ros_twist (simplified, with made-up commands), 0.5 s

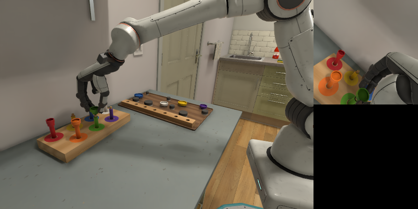R 781 77 977, 3 0 -100, 99 -11 3, 27, tips 22 42 176, 33 91 178, 9 90 177, -15 61 79, -31 59 73. Base. Camera 405 593 1248, 24 -89 -39, -96 -27 3

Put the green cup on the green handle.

twist: {linear: {x: 0.001, y: 0.000, z: -0.027}, angular: {x: 0.00, y: 0.00, z: 0.00}}
gripper: {position: 0.012}
thumb: {thumb_x: -0.002, thumb_y: 0.000, thumb_z: -0.001}
index: {index_x: 0.002, index_y: 0.000, index_z: 0.000}
middle: {middle_x: -0.002, middle_y: -0.002, middle_z: -0.002}
ring: {ring_x: 0.000, ring_y: 0.000, ring_z: 0.000}
little: {little_x: 0.000, little_y: 0.000, little_z: 0.000}
cmd_vel: {linear: {x: 0.000, y: 0.000}, angular: {z: 0.000}}
